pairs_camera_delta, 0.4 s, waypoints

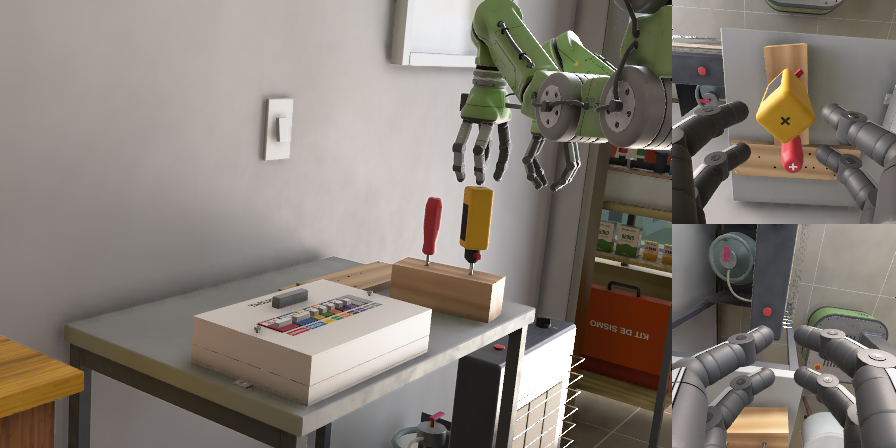R 427 -84 1820, -8 98 21, 89 16 -42, 14, tips 19 -15 146, 18 15 147, -18 15 147, -18 -16 147. L 250 -88 1577, -8 97 21, -56 13 -82, 54, tips 19 35 146, 18 -34 146, -18 -35 146, -18 34 146. Base. Camera 1313, 8 -98 -21

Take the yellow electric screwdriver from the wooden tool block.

R: position x=+0 y=+0 z=+0 rotation rx=+0.0 ry=+0.0 rz=-0.1 grip=-1 thumb thumb_x=+0 thumb_y=+0 thumb_z=+0 index index_x=+0 index_y=-1 index_z=+0 middle middle_x=+0 middle_y=+0 middle_z=+0 ring ring_x=+0 ring_y=+0 ring_z=+0 | L: position x=-6 y=+100 z=+17 rotation rx=+0.0 ry=-0.5 rz=-0.1 grip=+1 thumb thumb_x=+0 thumb_y=+0 thumb_z=+0 index index_x=+0 index_y=+0 index_z=+0 middle middle_x=+0 middle_y=+0 middle_z=+0 ring ring_x=+0 ring_y=+0 ring_z=+0 | base forward=+0 left=+0 turn_left=+0.0
